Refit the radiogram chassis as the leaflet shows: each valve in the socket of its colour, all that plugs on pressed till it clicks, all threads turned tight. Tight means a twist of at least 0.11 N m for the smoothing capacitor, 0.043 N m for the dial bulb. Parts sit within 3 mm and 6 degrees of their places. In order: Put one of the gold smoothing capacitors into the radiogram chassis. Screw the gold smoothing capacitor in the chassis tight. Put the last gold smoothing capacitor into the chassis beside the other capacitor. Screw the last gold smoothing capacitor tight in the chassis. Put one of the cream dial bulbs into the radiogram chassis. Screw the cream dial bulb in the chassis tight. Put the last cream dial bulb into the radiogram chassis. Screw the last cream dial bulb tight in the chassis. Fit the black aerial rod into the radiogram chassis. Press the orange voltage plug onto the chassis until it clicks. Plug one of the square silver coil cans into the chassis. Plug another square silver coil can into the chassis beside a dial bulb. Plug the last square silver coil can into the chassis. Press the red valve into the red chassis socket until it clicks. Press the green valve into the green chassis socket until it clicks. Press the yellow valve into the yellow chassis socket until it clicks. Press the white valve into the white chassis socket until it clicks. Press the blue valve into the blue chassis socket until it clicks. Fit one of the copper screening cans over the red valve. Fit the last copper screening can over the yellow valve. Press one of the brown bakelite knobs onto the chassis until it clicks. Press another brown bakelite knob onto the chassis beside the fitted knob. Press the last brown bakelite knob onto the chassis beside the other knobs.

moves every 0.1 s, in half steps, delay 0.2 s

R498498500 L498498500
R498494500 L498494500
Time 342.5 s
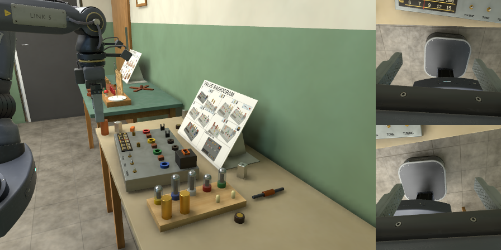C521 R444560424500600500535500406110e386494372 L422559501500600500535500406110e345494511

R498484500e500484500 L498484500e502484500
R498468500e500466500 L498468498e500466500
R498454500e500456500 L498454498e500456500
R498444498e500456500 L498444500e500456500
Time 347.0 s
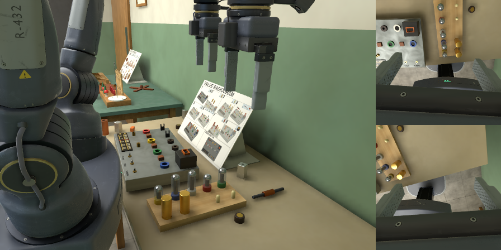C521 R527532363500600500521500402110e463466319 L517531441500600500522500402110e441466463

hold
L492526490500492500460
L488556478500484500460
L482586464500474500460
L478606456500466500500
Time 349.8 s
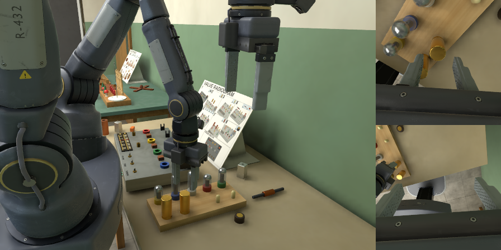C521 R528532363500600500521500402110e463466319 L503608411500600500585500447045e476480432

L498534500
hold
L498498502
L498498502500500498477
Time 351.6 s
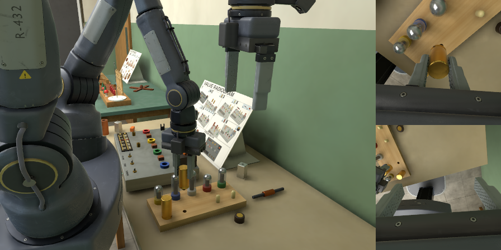C521 R528532363500600500521500402110e463466319 L501599418501600500593499463029e469475436

L482486616500402502500
L482498620502400500500
L482500618502402500500
L480500618502402500500
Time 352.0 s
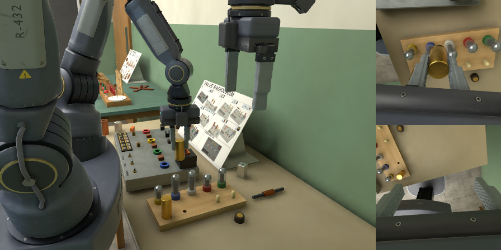C521 R528532363500600500521500402110e463466319 L499592437500600499598500520029e456468447

L480500620500402500500
L482500622502400500500
L482502618502404500500
L484510616502404500500
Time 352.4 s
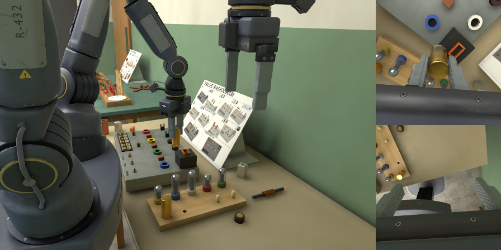C521 R528532363500600500521500402110e463466319 L494592466500600499553501585029e453467453

L482518618500400500500e534524534
L480522620500400500500e540530540
L480522620502400500500e544536542
L482526616502404500500e552542540
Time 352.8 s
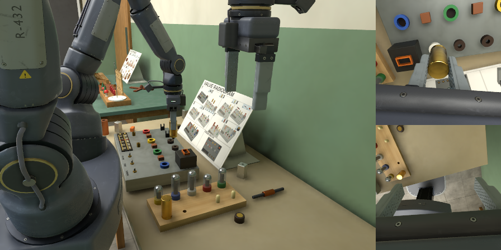C521 R528532363500600500521500402110e463466319 L491595490500600499483501599029e458471459

L484532606502410500500e564554534
L488540574502438500500e558552528
L492546540502468500500e540544526
L496530514502488498500e520526518
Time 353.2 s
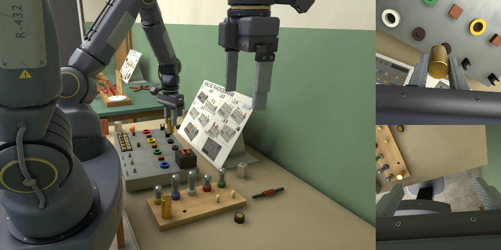C521 R528532363500600500521500402110e463466319 L488601514500600500425500567029e468480468

Le506510506
L498498498500500500500
hold
L500498498
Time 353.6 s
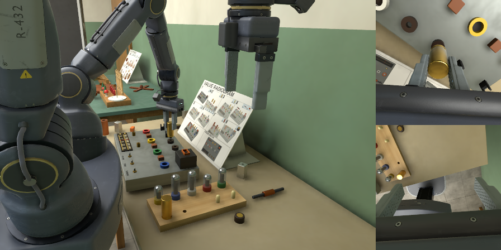C521 R528532363500600500521500402110e463466319 L487607517501600500420500559029e474485471

hold
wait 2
L498500498
hold
L498504498
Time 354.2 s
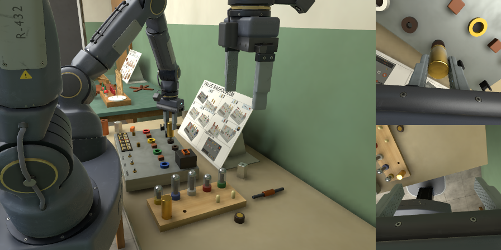C521 R527532363500600500521500402110e463466319 L487607517500600500420500560029e474486471

L498506498
L498508498
L498508498
L498508498
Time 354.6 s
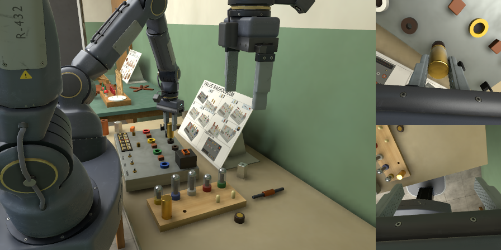C521 R528532363500600500521500402110e463466319 L487608517500600500420500560029e474486471

L498508498
L498508498
L498498498
hold
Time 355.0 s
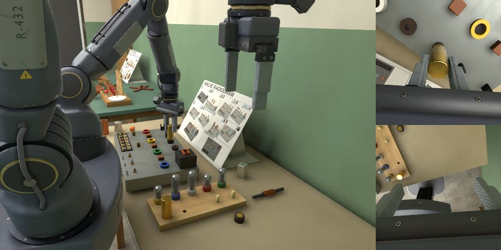C521 R527532363500600500521500402110e463466319 L487610516500600500420500560029e475487472

hold
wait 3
L498500498500548500500
L498500498500596500500
L498500498500618500500
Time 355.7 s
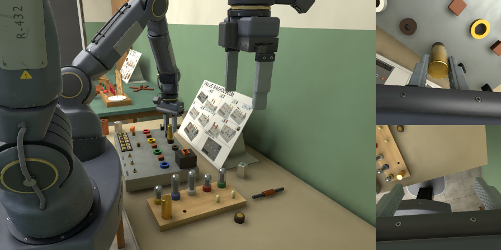C521 R528532363500600500521500402110e463466319 L487610516500600500421500562029e475487472

L498500498500618500500
L498500498500616500500
L498500498500614500500
L498500498500616500500
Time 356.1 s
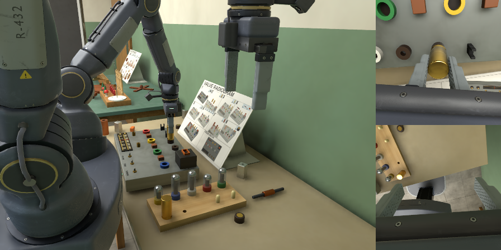C521 R527532363500600500521500402110e463466319 L487610516500600500494500600029e469485478

L498500498500618500500
L498500498500616500500
L498500498500616500500
L498500498500618500500e466504532
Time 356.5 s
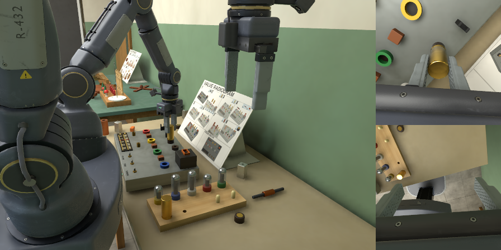C521 R527532363500600500521500402110e463466319 L487610516500600500571500570029e462484483

L498500500500616500500
L498500500500616500500
L498500498500616500500
L500500498500618500500
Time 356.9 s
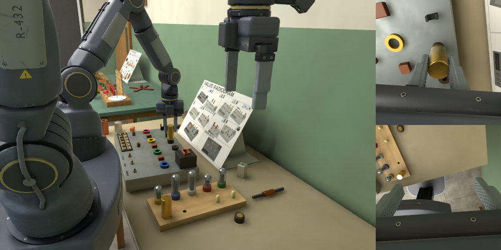C521 R527532363500600500521500402110e463466319 L487610516500600500600500503029e455485489

L500500498500618500500
L500500498500616500500
L498500500500616500500
L498500500500616500500
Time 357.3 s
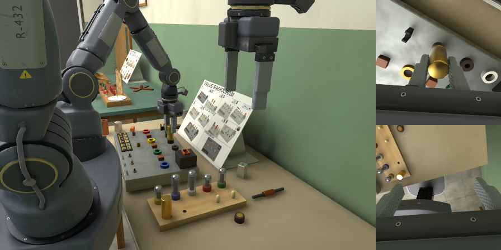C521 R527532363500600500521500402110e463466319 L487610516500600500560500420029e450486494

L500500498500616500500
L500500498500618500500
L500500498500618500500
L500500498500616500500
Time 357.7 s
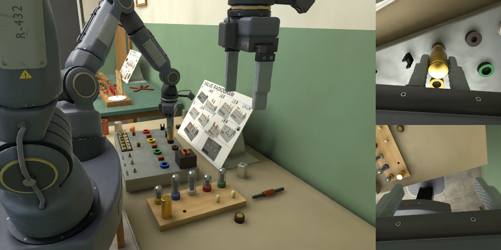C521 R527532363500600500521500402110e463466319 L487610516500600500479500402029e445488498

L500500498500616500500
L500500498500616500500
L498500498500618500500e474518522
L498500498500616498500
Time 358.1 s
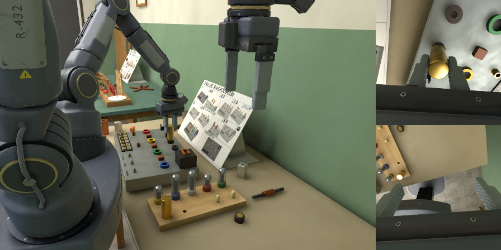C521 R527532363500600500521500402110e463466319 L487610516500600500413500451029e440490502

L498500498500618498500
L500500498500616500500
L500500498500610500500
L500500498500570498500
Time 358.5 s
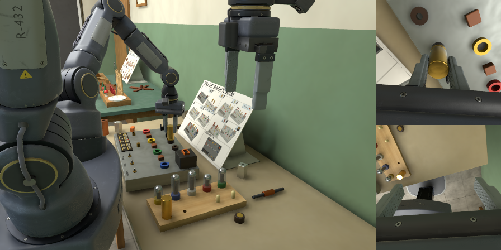C521 R528532363500600500521500402110e463466319 L487610516500600500406500533029e435493506

hold
L500500498500504500500
hold
hold
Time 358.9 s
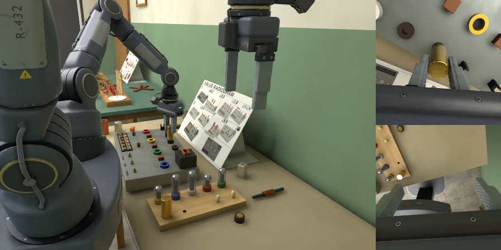C521 R527532363500600500521500402110e463466319 L487610516500600500428500569029e433496508

L498500498500500500510
L498500498500500500509
hold
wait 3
L498498500500496500500
